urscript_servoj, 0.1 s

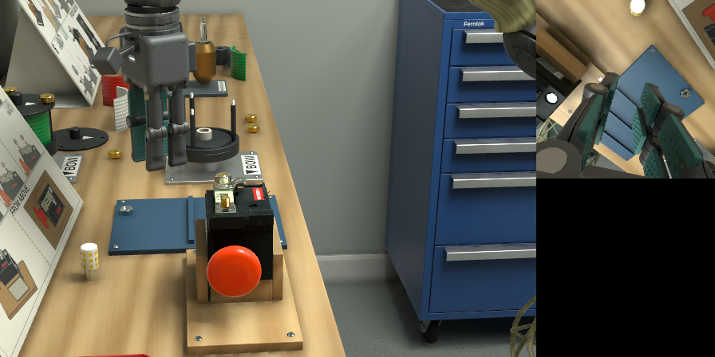R joints 141 18 30 90 -35 -64 28, 802 -152 144, 0 1 -100, 6 -100 -1, 27. Torso joints 523. Camera 1192 809 525, -46 -81 -38, -87 49 0
servoj([2.4562, 0.3195, 0.5166, 1.5760, -0.6143, -1.1190, 0.4865])
rq_move(192)
set_torso([0.523])

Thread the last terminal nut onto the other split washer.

servoj([2.3959, 0.4120, 0.5507, 1.5819, -0.7320, -1.1199, 0.1551])
